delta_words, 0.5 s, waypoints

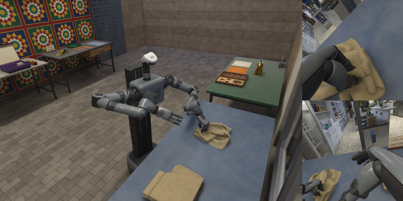R 117 742 1090, 58 64 50, 65 -1 -76, 96, tips 17 -13 122, 29 106 123, 6 107 125, -18 107 121. L 375 1025 1271, 0 100 0, -66 0 75, 0, tips 15 -35 124, 24 -50 125, 6 -50 125, -13 -49 121. Base. Camera 1071, -2 49 87, 100 5 0

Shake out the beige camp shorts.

R right 0 L right 2 up 27t506462481i498523488m500510494r500501500
